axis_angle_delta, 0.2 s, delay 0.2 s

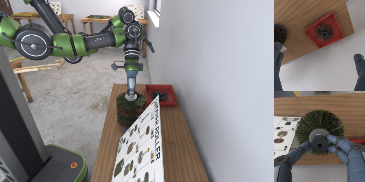R 593 168 213, 0 0 -100, -38 93 0, 33, tips 0 -26 145, 12 25 147, -12 24 147. L 560 480 273, 35 -13 -93, 34 94 0, 126, tips 0 84 140, 12 -83 141, -12 -83 141. Base. Camera 802 -397 601, -26 80 -54, 94 33 3

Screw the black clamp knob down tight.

right position: 0.0 0.0 0.0; rotation: 0.00 0.00 1.00 51.1; gripper: 4.6; thumb: 0.0 -0.6 0.0; index: 0.0 0.5 0.0; middle: 0.0 0.7 0.0
left position: 0.0 0.0 0.0; thumb: 0.0 0.0 0.0; index: 0.0 0.0 0.0; middle: 0.0 0.0 0.0
base: 0.0 0.0 0.0
